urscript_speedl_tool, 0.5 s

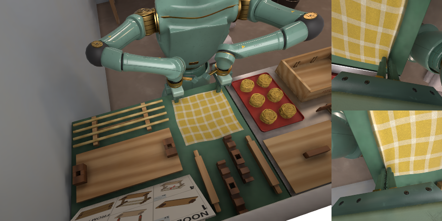R -12 718 513, 0 100 -1, 25 -1 -97, 4. L 195 718 563, 0 100 -3, -25 3 97, 6. Base. Camera 731, -7 84 53, 100 9 0

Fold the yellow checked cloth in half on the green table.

speedl(in_tool([-0.001, 0.012, -0.001, 0.00, 0.00, 0.00]), a=5) # right
rq_move(240) # right
speedl(in_tool([-0.001, -0.013, 0.000, -0.01, 0.00, 0.00]), a=5) # left
rq_move(239) # left
set_base([0.000, 0.000, 0.000])
